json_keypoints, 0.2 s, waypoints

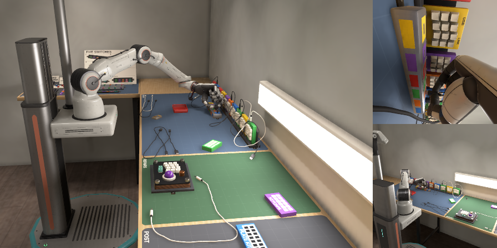R 773 234 52, 14 -86 -49, 98 4 22, 0, tips 24 53 154, 26 76 157, 10 64 89, -14 61 79, -32 60 72. Base. Camera 350 -1652 659, 12 93 -35, 99 -12 1
{"arm": {"points": [755.9, 336.9, 110.9, 763.2, 233.3, 49.8, 782.7, 234.1, 54.1], "thumb": [23.5, 53.5, 154.0], "index": [26.3, 76.4, 157.4], "middle": [9.6, 63.7, 88.9], "ring": [-14.3, 61.4, 78.9], "little": [-31.6, 59.7, 72.0]}, "base": [0.0, 0.0, 0.000]}

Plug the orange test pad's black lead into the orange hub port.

{"arm": {"points": [757.1, 337.3, 108.6, 762.5, 233.6, 47.6, 782.1, 234.0, 51.9], "thumb": [28.6, 83.4, 136.0], "index": [33.2, 47.3, 135.4], "middle": [9.5, 63.7, 89.0], "ring": [-14.4, 61.4, 78.5], "little": [-30.9, 59.7, 72.4]}, "base": [0.1, -0.2, 0.000]}
